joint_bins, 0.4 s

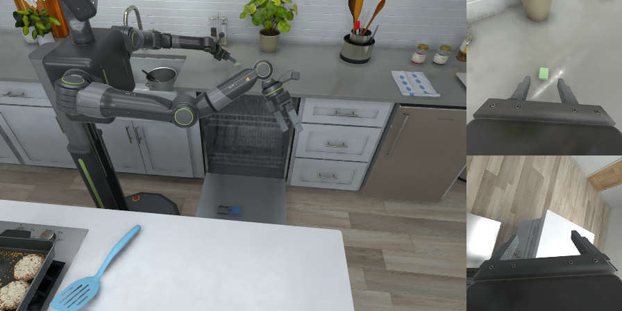R joints 78 4 45 -19 -94 160, 799 -188 1209, 50 -40 -77, 30 -75 59, 110. L joints -3 67 77 32 -42 -131, 485 749 978, 56 53 -64, 69 -73 0, 56. Torso joints 801. Camera 704 -1015 1853, -9 72 -69, 99 11 -1

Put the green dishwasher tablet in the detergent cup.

127 127 127 127 130 129 255 129 126 126 127 129 126 129 129
